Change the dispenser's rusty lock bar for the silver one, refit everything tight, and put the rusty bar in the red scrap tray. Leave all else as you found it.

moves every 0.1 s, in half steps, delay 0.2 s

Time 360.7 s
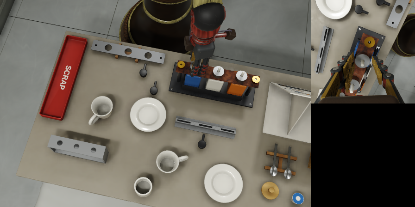C570 R539769384500600500492500600043e528626459

R500496502500590500500
R502498502500564500485
R501498504500534500500
R500496502
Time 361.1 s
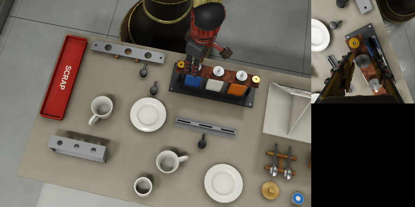C570 R539769384500600500563500578043e528626459

Re504492482
hold
hold
hold
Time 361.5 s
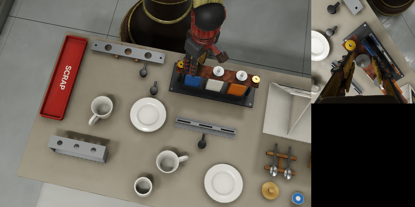C570 R540769384500600500574500568040e529626459

hold
hold
hold
hold
